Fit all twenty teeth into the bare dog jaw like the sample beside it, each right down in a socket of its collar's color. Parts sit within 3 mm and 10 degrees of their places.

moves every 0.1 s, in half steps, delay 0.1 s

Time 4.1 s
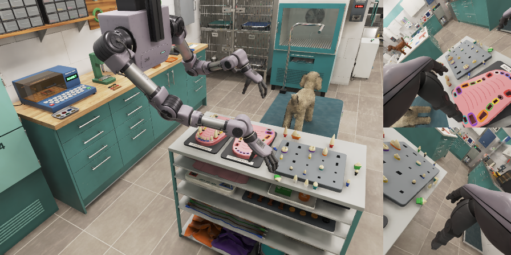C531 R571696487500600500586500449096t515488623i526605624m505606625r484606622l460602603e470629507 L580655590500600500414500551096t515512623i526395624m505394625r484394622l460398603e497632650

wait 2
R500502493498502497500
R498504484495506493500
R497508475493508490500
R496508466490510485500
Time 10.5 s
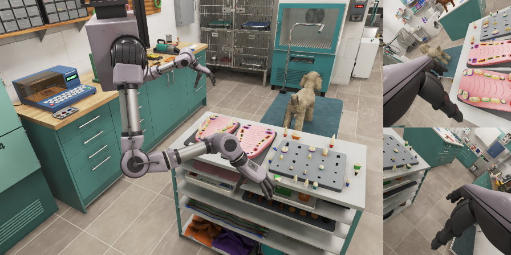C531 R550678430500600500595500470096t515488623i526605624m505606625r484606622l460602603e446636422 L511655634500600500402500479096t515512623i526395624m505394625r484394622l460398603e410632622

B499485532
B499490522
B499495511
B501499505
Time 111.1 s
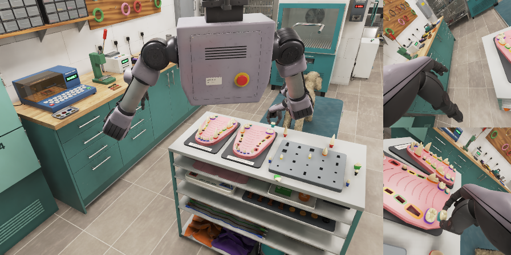C531 R612706594498600499424499565012t514527624i522563625m505545563r488542556l472540551e611636505 L427655579500600500500500400096t515512623i526395624m505394625r484394622l460398603e417632477

R494532516500510497500
R500520500
hold
hold
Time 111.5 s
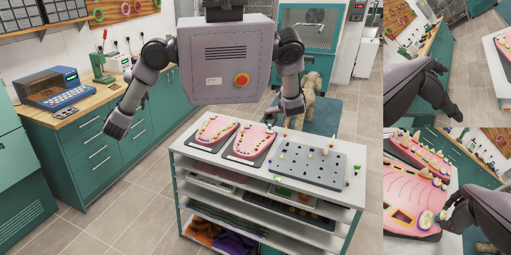C531 R610711598499600499429500571012t514527624i522563625m505545563r488542556l472540551e605635511 L427655579500600500500500400096t515512623i526395624m505394625r484394622l460398603e417632477

hold
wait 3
R503504500t505517495l500501499
R504510502500498497500
R501514502
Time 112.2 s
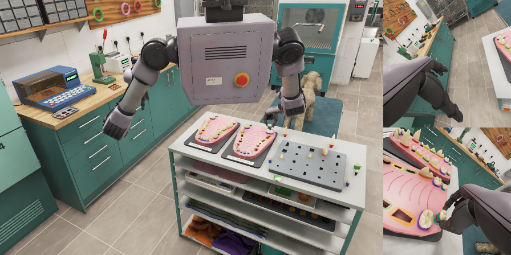C531 R611712597499600500429500571012t515527624i522563625m505545563r488542556l472540551e605635511 L427655579500600500500500400096t515512623i526395624m505394625r484394622l460398603e417632477

R500516500
R500518500
R500516500
R499514498
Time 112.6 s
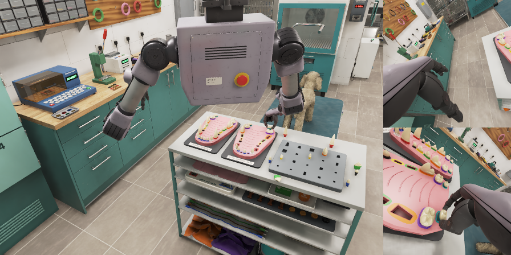C531 R611715598500600500429500570012t516527624i522564625m505545563r488542556l472541550e604635514 L427655579500600500500500400096t515512623i526395624m505394625r484394622l460398603e417632477

R500510500
R500506500
hold
hold
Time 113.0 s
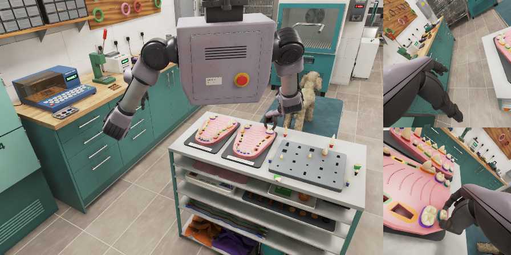C531 R611717598500600500429500570012t515527624i522564625m505545563r488542556l472541550e604634515 L427655579500600500500500400096t515512623i526395624m505394625r484394622l460398603e417632477

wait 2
Rt501509498i499492498
R500502500t501500500i500499500
Rt500499500i500501500
hold
Rt500499500i500501500
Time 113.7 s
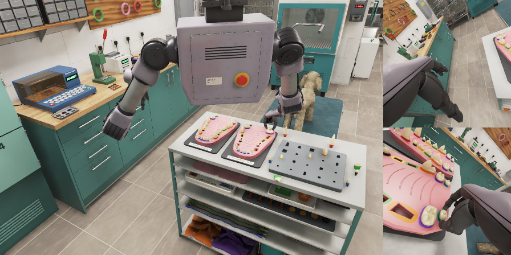C531 R611717598500600500429500570015t515525624i522565625m505545563r488542556l472541550e604634516 L427655579500600500500500400096t515512623i526395624m505394625r484394622l460398603e417632477

Ri500501500
Rt500495500i500505500m500500501
Rt500494500i501508500m500499505r500498505l500499504
Rt500496500i501509500m500498507r500497506
R500496500i501507500m500499507r500498506l500499504
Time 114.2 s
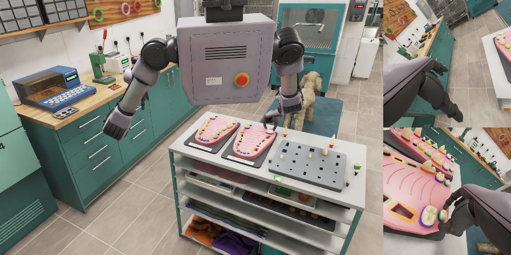C531 R611717598500600500429500570022t515520624i523571625m505544566r488541559l472540553e604634516 L427655579500600500500500400096t515512623i526395624m505394625r484394622l460398603e417632477

R500486500m500500506r500500505l500499504
R502478499i500499500l500499504
R502484499i500497500r500500503l500499504
Rl500499502
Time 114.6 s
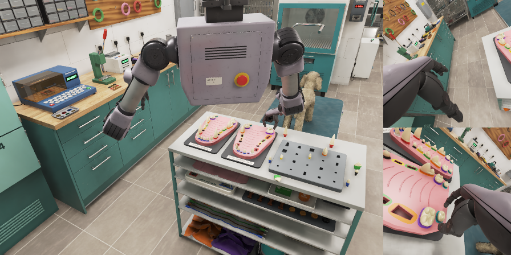C531 R611714598500600500429500570025t515519624i523575625m505543573r489540565l473539558e605635513 L427655579500600500500500400096t515512623i526395624m505394625r484394622l460398603e417632477

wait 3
Rt500497501i500504502
Rt500487501i502515502
Rt500477500i502524500
Rt500475498i502525497
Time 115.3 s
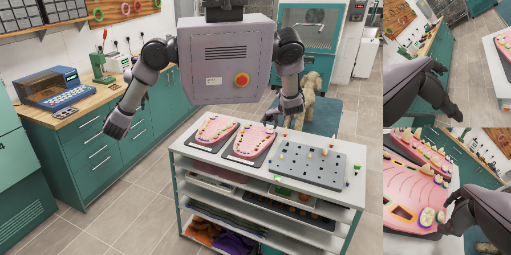C531 R611714598500600500429500570031t515515625i523580627m505543574r489540566l473538559e605635513 L427655579500600500500500400096t515512623i526395624m505394625r484394622l460398603e417632477

Rt500481497
hold
hold
hold
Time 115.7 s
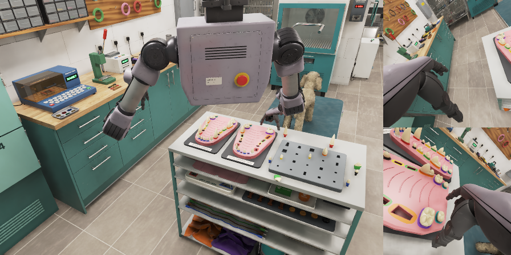C531 R611714598500600500429500570069t515489623i526604624m505543574r489540566l473538559e605635513 L427655579500600500500500400096t515512623i526395624m505394625r484394622l460398603e417632477

Rt500499500
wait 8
R507486495498506504500t500505501i500498501
R514468488494516509500t500510501i499491501
R529456475487530516500t500512501i499488501
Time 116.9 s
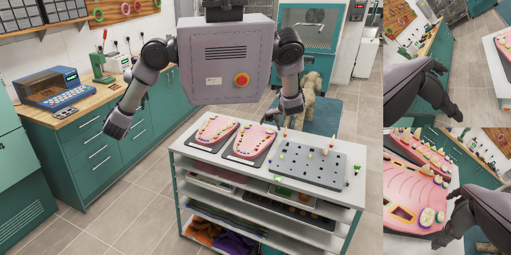C531 R612713597499600499430500571070t515489623i526604625m505543574r489540566l473538559e606635512 L427655579500600500500500400096t515512623i526395624m505394625r484394622l460398603e417632477

R539452465480540524500t500511500i499488500
R544468462476546529500t500510495i499490495
R543488460475550530500t500511490i499490490
R541500458473552531500t500511486i499490486
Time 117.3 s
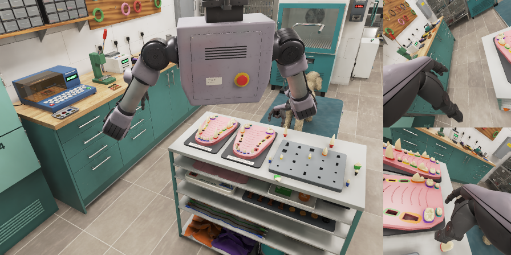C531 R619704590482598489452501588046t515504623i524588624m505543574r489540566l473538559e615634502 L427655579500600500500500400096t515512623i526395624m505394625r484394622l460398603e417632477

R537502459475548530500t501508492i500494494
R534502458475548530500t501503500i500497500r500500499
R530504456473548531500t500500499i500500498r500501500
R528504456473548531500i500500499r500501500
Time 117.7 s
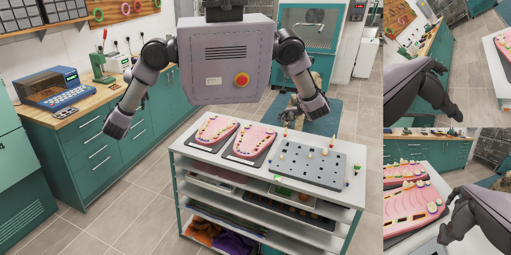C531 R626704581454587482487513598030t516515612i524578614m505543574r489540566l473538559e624631495 L427655579500600500500500400096t515512623i526395624m505394625r484394622l460398603e417632477

R525504455472548532500t500503499i500498499m500500499r500500499l500500499
R522504455470546531500t500508498i499492498m500500497r500500497l500500497
R519504454470546531500t500510498i499490497
R515504452472548532500m500500497r500500497l500500498
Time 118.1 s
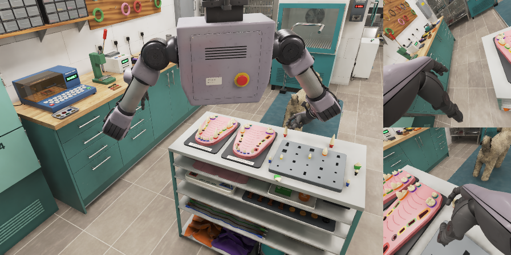C531 R630704571430570486516534593026t516518611i523575612m505543572r489540565l473538558e631628487 L427655579500600500500500400096t515512623i526395624m505394625r484394622l460398603e417632477

R512506452472546532500t500495499i501506499m500500503r500500503l500500503
R508506453469544532500t500494499i501506499
R508504453469544532500t500493500i501506500r500500503
R502504452470544534500t500497500
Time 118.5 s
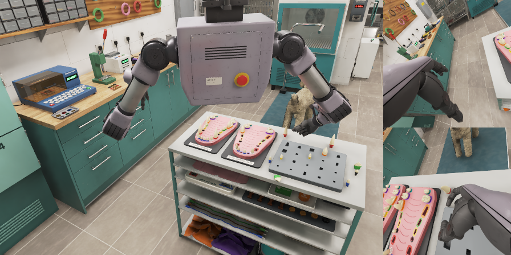C531 R632704561413549501534560573024t516520609i523574610m505543573r489540565l473538559e635625478 L427655579500600500500500400096t515512623i526395624m505394625r484394622l460398603e417632477

R500504451468542535500
R497504451467540533500
R495504452467540533500
R490504451467542533500
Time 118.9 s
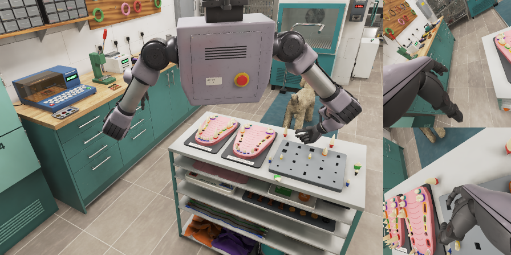C531 R632704551407528522535583543028t516517609i524576610m505543574r489540566l473538560e639621470 L427655579500600500500500400096t515512623i526395624m505394625r484394622l460398603e417632477

R487502450466540534500
R484502450467538536500
R481502450465540537500
R480502451464538535500
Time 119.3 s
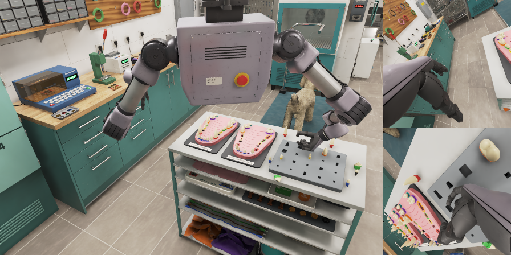C531 R630704542412513545520597511028t516517609i524576610m505543574r489540566l473538560e641617461 L427655579500600500500500400096t515512623i526395624m505394625r484394622l460398603e417632477

R478502452464538535500
R474502453465538537500
R471502449465536537500
R470500450464536535500
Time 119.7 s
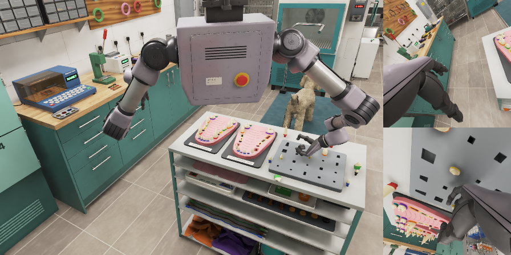C531 R625704532426506567492598482028t516517609i524576610m505543574r489540566l473538560e642613454 L427655579500600500500500400096t515512623i526395624m505394625r484394622l460398603e417632477

R469498453462536537500
R466498456463536538500
R464498457465534537500
R463498455465534537500
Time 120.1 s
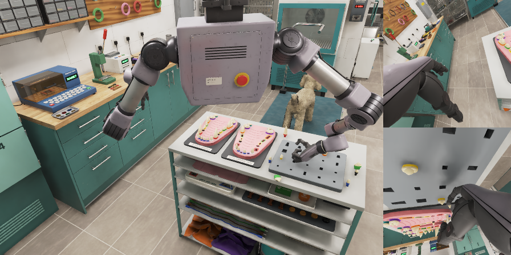C531 R619704522446509584458583464028t516517609i524576610m505543574r489540566l473538560e642609447 L427655579500600500500500400096t515512623i526395624m505394625r484394622l460398603e417632477

R463498455463536538500
R461498459465536537500
R459496460465534537500
R459496460466534539500
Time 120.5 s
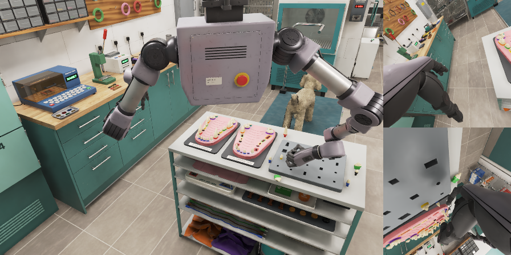C531 R612704513466521592427556461028t516517609i524576610m505543574r489540566l473538560e641606440 L427655579500600500500500400096t515512623i526395624m505394625r484394622l460398603e417632477

R459496460466536539500
R458498461466536539500
R456500462467536540500
R457516464469536539500
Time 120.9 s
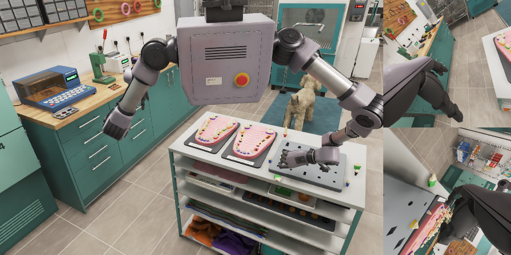C531 R603704504483538591406523473028t516517609i524576610m505543574r489540566l473538560e637604433 L427655579500600500500500400096t515512623i526395624m505394625r484394622l460398603e417632477

R460536467471534538500
R468556476478526528500
R478568483484518519500
R489556491490508510500
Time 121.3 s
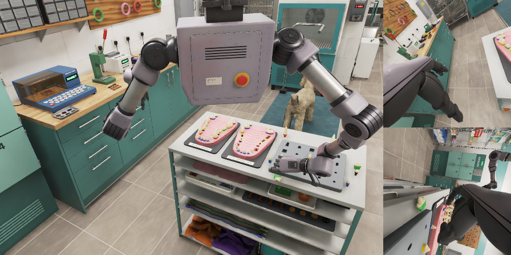C531 R595712497493553584400493496028t516517609i524576610m505543574r489540566l473538560e626611427 L427655579500600500500500400096t515512623i526395624m505394625r484394622l460398603e417632477

R496538498
R501518502500500500500
hold
hold
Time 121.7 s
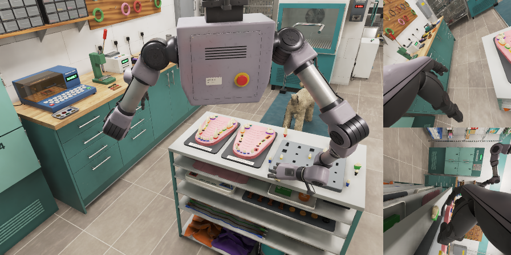C531 R594721496494556582401488501028t516517609i524576610m505543574r489540566l473538560e620619429 L427655579500600500500500400096t515512623i526395624m505394625r484394622l460398603e417632477

R502500499
hold
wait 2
R501510502503500500500t500505500i500496500
R503522500504500499500t500507500i500495500
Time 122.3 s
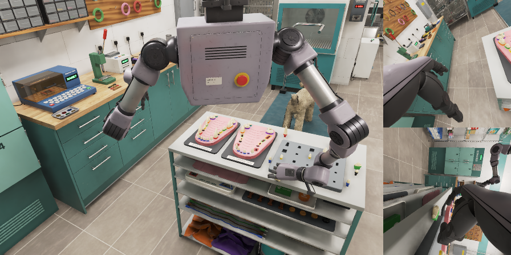C531 R594721496494556583401488500028t516517609i524576610m505543574r489540566l473538560e620619429 L427655579500600500500500400096t515512623i526395624m505394625r484394622l460398603e417632477

R501528502504502499500i500495500
R501528502504502499500i500495500
R501522502503500500500i500495500
R500514500t500501500i500495500
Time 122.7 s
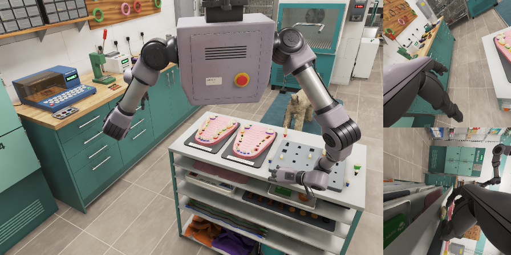C531 R595726496495553585401489501018t516523609i523570610m505543574r489540566l473538560e616624433 L427655579500600500500500400096t515512623i526395624m505394625r484394622l460398603e417632477

Rt500498499i500499499
Rt501501499i500497498m500500499r500500499l500500499
R500502500t501504498i499495497m500500497r500500497l500500497
Rt501506499
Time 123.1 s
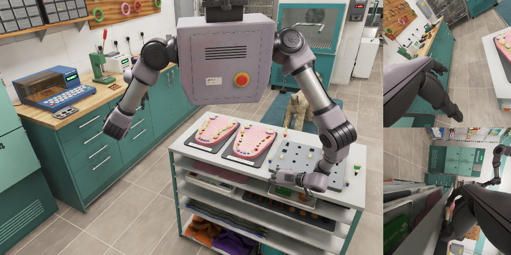C531 R594728496494553585401488501018t515522608i523568609m505543574r489540566l473538559e615626435 L427655579500600500500500400096t515512623i526395624m505394625r484394622l460398603e417632477

R500500500t501506499i499493499m500500497r500500497l500500498
R500496500m500500497r500500497l500500498
R500484500t501506498i499493498m500500497l500500498
R501466502502498499500m500500497r500500497l500500498
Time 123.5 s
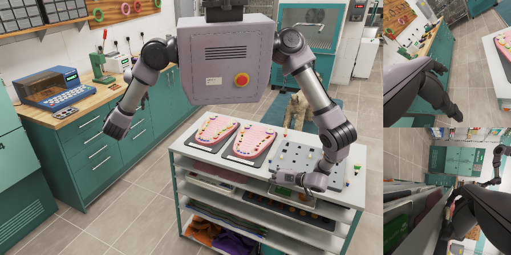C531 R594728496494553585401488501016t515523608i523567610m505543570r489540562l473538556e615625434 L427655579500600500500500400096t515512623i526395624m505394625r484394622l460398603e417632477

R507442507504492492500
R512422514510486486500m500500497r500501497l500501498
R520426525517474476500
R525446536523462467500m500500497r500501498l500501498
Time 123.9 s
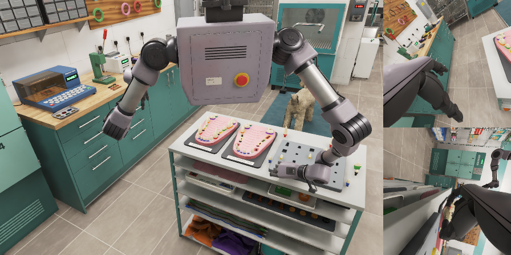C531 R596716498492551586400494495016t515524608i523567610m505543567r488541559l473538554e624615429 L427655579500600500500500400096t515512623i526395624m505394625r484394622l460398603e417632477

R530470545527458461500
R531492544527458461500
R530500545528458460500t502505499m500501499r500501499l500501499
R528502546530460459500
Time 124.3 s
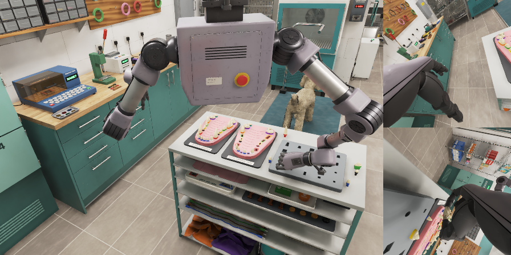C531 R601708506478538590409524467016t515524608i523567610m505543564r488542557l473539552e634609434 L427655579500600500500500400096t515512623i526395624m505394625r484394622l460398603e417632477

R528504546531460458500
R525502546530460459500
R525502549530462459500
R524502547531464458500
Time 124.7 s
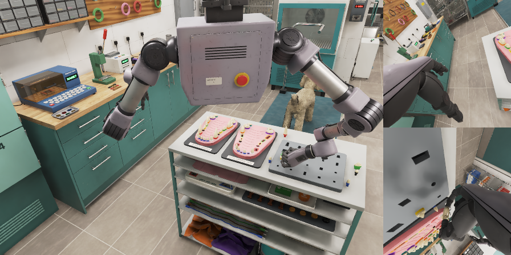C531 R607708516460527587435559452017t516524609i523567610m505544563r488543556l472540551e637611440 L427655579500600500500500400096t515512623i526395624m505394625r484394622l460398603e417632477

R522500548531462458500
R519500548531464458500
R516500547531464458500
R514500547531466458500
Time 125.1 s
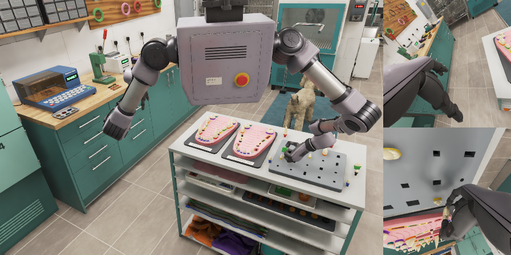C531 R611708527443522579472585456017t516524609i523567610m505544563r488543556l472540551e636614444 L427655579500600500500500400096t515512623i526395624m505394625r484394622l460398603e417632477

R513500550532466455500
R509500547532466455500
R505498548532466455500
R502498548530468456500
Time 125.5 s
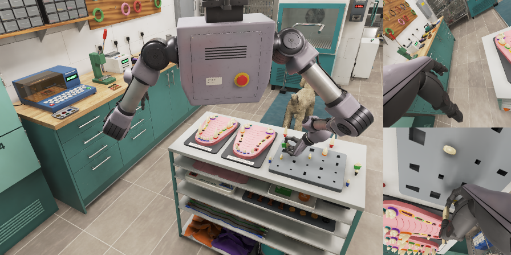C531 R613708537430525567512596476017t516524609i523567610m505544563r488543556l472540551e632619446 L427655579500600500500500400096t515512623i526395624m505394625r484394622l460398603e417632477

R498498548531468454500
R494498546530470452500
R488498545527470451500
R484498546526470450500
